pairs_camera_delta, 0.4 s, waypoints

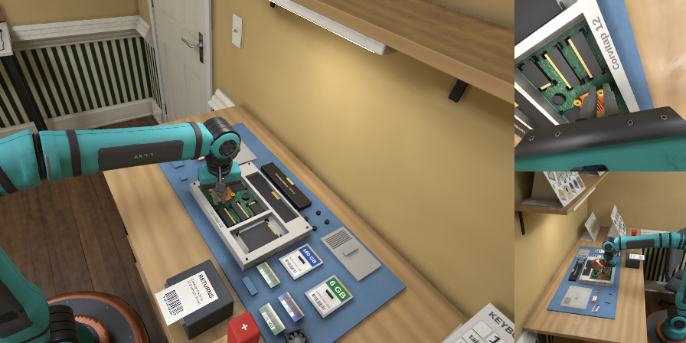R -112 82 931, -9 74 67, -94 16 -30, 12. Base. Camera 743, 8 -74 -67

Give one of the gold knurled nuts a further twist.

position x=-3 y=+0 z=+0 rotation rx=-4.5 ry=+38.9 rz=+35.5 grip=-5
